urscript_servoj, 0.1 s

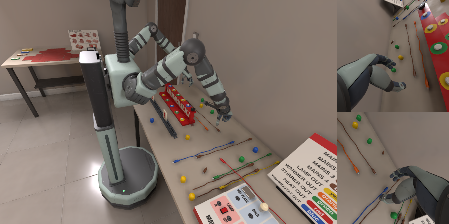R joints 147 25 -17 109 -15 -4 -41, 515 -344 160, -1 -1 -100, 97 25 -1, 52, tips 13 7 104, 20 71 105, 5 72 105, -8 34 55. L joints 133 16 8 96 -17 -18 -55, 557 144 158, 0 0 -100, -59 81 0, 52, tips 13 -7 105, 20 -71 106, 5 -71 105, -8 -34 55. Torso joints 689. Base. Camera -71 -823 714, 36 72 -60, 91 -40 7
servoj([2.5575, 0.4350, -0.2985, 1.8978, -0.2568, -0.0713, -0.7082]) # right
rq_move(92) # right
set_thumb([0.013, 0.007, 0.104]) # right
set_index([0.020, 0.071, 0.105]) # right
set_middle([0.005, 0.072, 0.105]) # right
set_ring([-0.008, 0.034, 0.055]) # right
servoj([2.3206, 0.2756, 0.1379, 1.6713, -0.2948, -0.3172, -0.9591]) # left
rq_move(91) # left
set_thumb([0.013, -0.007, 0.105]) # left
set_index([0.020, -0.071, 0.106]) # left
set_middle([0.005, -0.071, 0.105]) # left
set_ring([-0.008, -0.034, 0.055]) # left
set_torso([0.689])
set_base([0.000, 0.000, 0.0000])

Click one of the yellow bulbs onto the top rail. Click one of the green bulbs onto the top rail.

servoj([2.5675, 0.4249, -0.2960, 1.9128, -0.2520, -0.0637, -0.7038]) # right
rq_move(90) # right
set_index([0.020, 0.072, 0.105]) # right
set_middle([0.006, 0.072, 0.105]) # right
servoj([2.3255, 0.2858, 0.1309, 1.6785, -0.2996, -0.3169, -0.9669]) # left
rq_move(90) # left
set_index([0.020, -0.072, 0.106]) # left
set_middle([0.005, -0.072, 0.105]) # left
set_base([0.013, -0.043, 0.0016])
